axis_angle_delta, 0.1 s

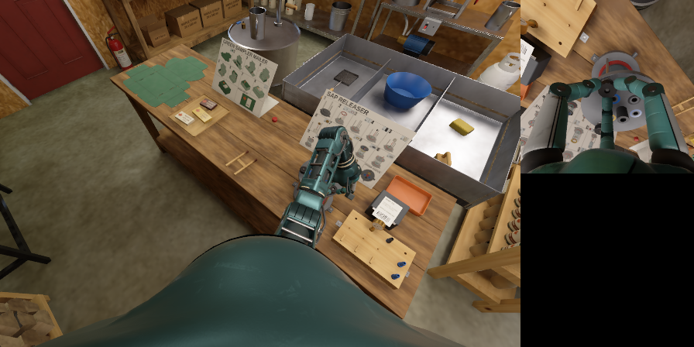R 486 -256 206, 0 0 -100, 51 86 0, 24, tips 0 -19 151, 18 10 151, -18 10 152. Base. Head 1 57. Camera 100 2 900, 54 1 -84, 3 -100 0

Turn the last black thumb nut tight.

position: 0.0 -0.1 0.1; rotation: 0.00 0.05 -1.00 9.5; gripper: 2.6; thumb: 0.0 -0.2 0.0; index: 0.1 0.1 0.0; middle: 0.0 0.1 -0.1
base: 0.0 0.0 0.0
